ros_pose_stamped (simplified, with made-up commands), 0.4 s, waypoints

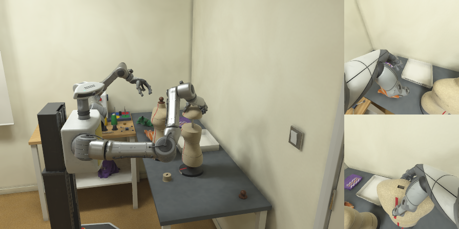R 673 81 412, -17 58 -79, 98 18 -8, 89, tips 10 -3 134, 25 99 136, 7 104 135, -11 104 131. L 405 495 405, 39 -41 -82, -72 -69 1, 59, tips 12 -13 134, 25 -89 136, 7 -88 135, -11 -43 71. Base. Camera 362 -1572 985, 10 93 -34, 99 -11 0
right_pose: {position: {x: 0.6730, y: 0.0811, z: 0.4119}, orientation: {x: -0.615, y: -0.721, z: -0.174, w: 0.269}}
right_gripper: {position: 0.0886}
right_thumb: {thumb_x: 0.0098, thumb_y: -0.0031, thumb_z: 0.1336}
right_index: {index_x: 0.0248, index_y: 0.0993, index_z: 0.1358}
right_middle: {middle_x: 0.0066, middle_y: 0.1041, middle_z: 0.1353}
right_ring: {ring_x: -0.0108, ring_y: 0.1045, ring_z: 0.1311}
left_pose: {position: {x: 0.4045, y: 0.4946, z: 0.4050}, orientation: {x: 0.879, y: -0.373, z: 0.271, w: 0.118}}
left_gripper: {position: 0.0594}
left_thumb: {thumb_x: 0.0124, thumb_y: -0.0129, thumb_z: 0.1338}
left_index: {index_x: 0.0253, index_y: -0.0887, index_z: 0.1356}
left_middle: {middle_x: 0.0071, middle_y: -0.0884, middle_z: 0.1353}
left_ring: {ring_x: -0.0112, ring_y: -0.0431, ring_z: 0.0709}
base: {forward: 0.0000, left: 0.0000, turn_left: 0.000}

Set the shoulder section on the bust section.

right_pose: {position: {x: 0.6726, y: 0.0815, z: 0.4010}, orientation: {x: -0.615, y: -0.721, z: -0.174, w: 0.269}}
right_gripper: {position: 0.0740}
right_thumb: {thumb_x: 0.0068, thumb_y: 0.0199, thumb_z: 0.1346}
right_index: {index_x: 0.0239, index_y: 0.0878, index_z: 0.1357}
right_middle: {middle_x: 0.0066, middle_y: 0.0975, middle_z: 0.1352}
right_ring: {ring_x: -0.0100, ring_y: 0.0996, ring_z: 0.1321}
left_pose: {position: {x: 0.4045, y: 0.4946, z: 0.4050}, orientation: {x: 0.879, y: -0.373, z: 0.272, w: 0.118}}
left_gripper: {position: 0.0595}
left_thumb: {thumb_x: 0.0121, thumb_y: -0.0131, thumb_z: 0.1337}
left_index: {index_x: 0.0253, index_y: -0.0888, index_z: 0.1356}
left_ring: {ring_x: -0.0112, ring_y: -0.0433, ring_z: 0.0706}
base: {forward: 0.0002, left: 0.0001, turn_left: 0.000}
